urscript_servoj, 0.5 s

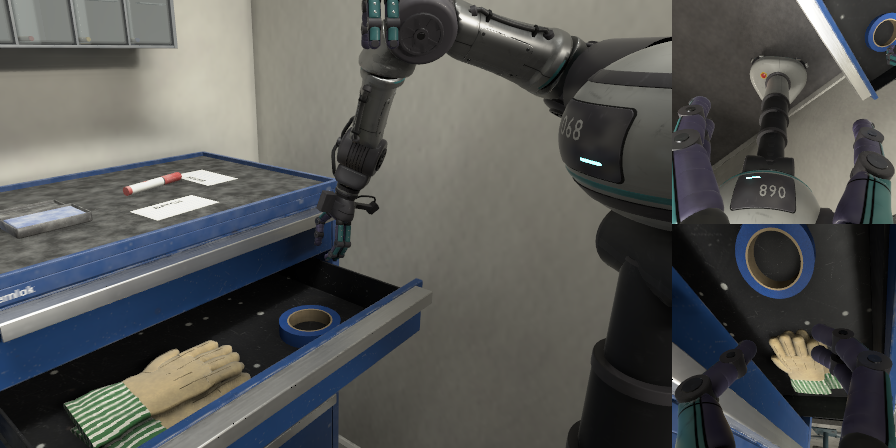R joints 115 -5 -31 107 -69 28 -51, 355 -304 910, 33 -8 -94, -44 87 -23, 34, tips 0 -23 96, 8 22 97, -8 22 96. L joints 130 -1 83 57 128 105 -29, 326 -17 1229, 0 0 -100, 0 -100 0, 83, tips 0 50 96, 8 -49 97, -8 -49 97. Torso joints 394. Camera 400 472 1219, -8 -94 -33, -100 8 0
servoj([2.0000, -0.0942, -0.5336, 1.8702, -1.2103, 0.4931, -0.8817]) # right
rq_move(152) # right
set_thumb([0.000, -0.023, 0.096]) # right
set_index([0.008, 0.022, 0.097]) # right
set_middle([-0.008, 0.022, 0.096]) # right
servoj([2.2671, -0.0131, 1.4537, 0.9964, 2.2315, 1.8404, -0.5113]) # left
rq_move(0) # left
set_thumb([0.000, 0.050, 0.096]) # left
set_index([0.008, -0.049, 0.097]) # left
set_middle([-0.008, -0.049, 0.097]) # left
set_torso([0.394])

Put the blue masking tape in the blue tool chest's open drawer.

halt
